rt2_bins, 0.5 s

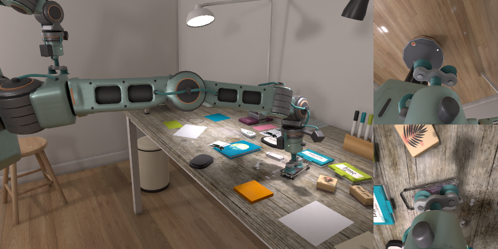R 414 -853 761, -7 -14 -99, -85 52 -2, 0. L 382 -72 1021, 0 0 -100, 0 -100 0, 40. Camera -395 -757 1172, 90 27 -34, 29 -96 0

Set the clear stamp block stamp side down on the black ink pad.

0 127 141 164 155 113 145 255 128 128 128 128 128 128 0
